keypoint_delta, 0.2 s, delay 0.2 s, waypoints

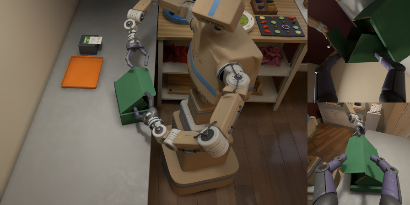R -80 1004 1131, 20 35 -91, -97 -7 -24, 59, tips 0 -38 146, 0 37 147. L -66 1069 929, -42 12 90, -54 77 -35, 85, tips 0 50 146, 0 -52 147. Base. Camera 1219, 0 76 65, 100 0 0

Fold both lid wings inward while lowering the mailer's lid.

R516513413499501501508508504t500500500i500500499 L492478464516494503470529488t500488500i500519499 B500500500
